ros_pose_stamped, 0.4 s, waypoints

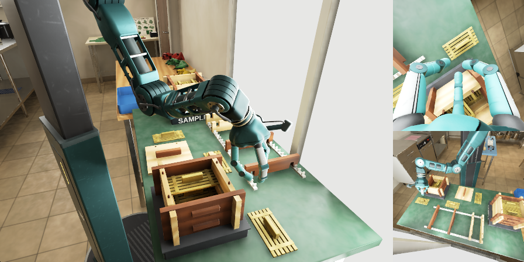R 167 -524 152, -2 -34 -94, -100 -4 4, 26, tips 0 -28 152, 15 9 152, -16 9 152. Base. Camera -263 -769 562, 58 64 -50, 73 -68 -2
pose: {position: {x: 0.1669, y: -0.5240, z: 0.1520}, orientation: {x: 0.714, y: -0.678, z: 0.109, w: 0.132}}
gripper: {position: 0.0259}
thumb: {thumb_x: 0.0000, thumb_y: -0.0277, thumb_z: 0.1524}
index: {index_x: 0.0155, index_y: 0.0089, index_z: 0.1521}
middle: {middle_x: -0.0158, middle_y: 0.0091, middle_z: 0.1522}
base: {forward: 0.0000, left: 0.0000, turn_left: 0.000}

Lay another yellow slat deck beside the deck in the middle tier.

pose: {position: {x: 0.1536, y: -0.5881, z: 0.1320}, orientation: {x: 0.533, y: -0.844, z: 0.034, w: 0.054}}
gripper: {position: 0.0249}
thumb: {thumb_x: 0.0000, thumb_y: -0.0272, thumb_z: 0.1524}
index: {index_x: 0.0154, index_y: 0.0085, index_z: 0.1521}
middle: {middle_x: -0.0164, middle_y: 0.0093, middle_z: 0.1517}
base: {forward: -0.0002, left: 0.0001, turn_left: 0.000}
